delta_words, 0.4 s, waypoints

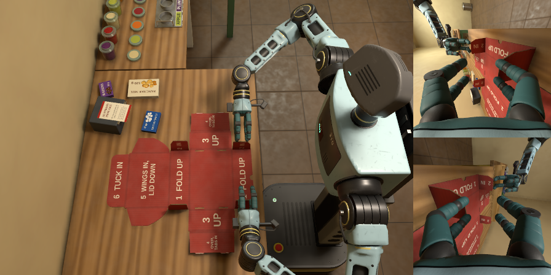R 96 1212 629, 1 38 -93, 0 -93 -38, 46, tips 18 -30 131, 19 33 131, -19 33 131, -19 -29 131. L 99 1212 410, 0 38 92, -1 92 -38, 47, tips 18 30 131, 19 -33 131, -19 -33 131, -19 30 131. Base. Camera 2184, -2 89 46, 100 3 0

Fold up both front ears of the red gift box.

R down 34 near 53 tipnear 6 open 17t500491501i500506500m500506500r500490500 L down 34 away 53 tipaway 7 open 21t500513501i500491500m500491500r500512501 B500500500
